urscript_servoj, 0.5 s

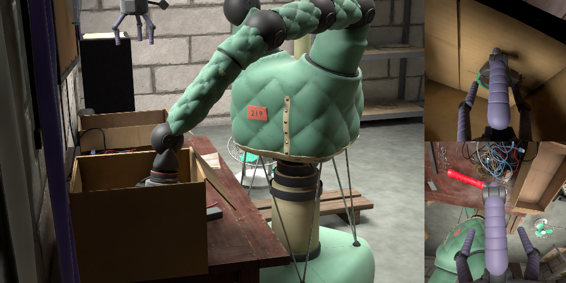R joints 31 -10 6 128 -23 49 -17, 289 -402 417, 0 0 -100, 0 -100 0, 102. L joints -11 93 -2 53 -42 34 -46, 685 -28 22, 22 1 -97, -97 -1 -22, 78. Torso joints 101. Camera 1621 764 639, -79 -54 -29, -55 83 -2
servoj([0.5436, -0.1826, 0.0993, 2.2288, -0.4000, 0.8498, -0.3001]) # right
rq_move(0) # right
servoj([-0.1836, 1.6186, -0.0329, 0.9244, -0.7395, 0.5877, -0.7986]) # left
rq_move(60) # left
set_torso([0.101])

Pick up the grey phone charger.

servoj([-0.2355, 1.3784, -0.0065, 1.1192, -0.7139, 0.6220, -0.7794]) # left
